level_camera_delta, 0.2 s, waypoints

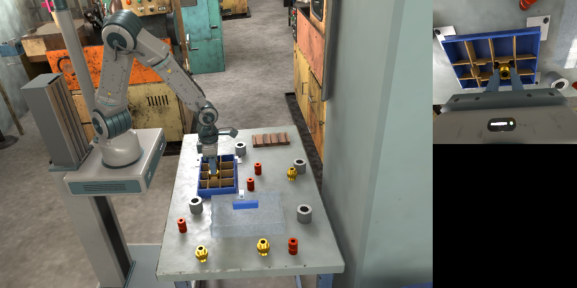R -93 731 1033, 0 100 0, -3 0 -100, 23. Base. Camera 796, -6 52 85, 99 11 0

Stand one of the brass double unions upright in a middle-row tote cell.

R500511500500500500494 B500500500
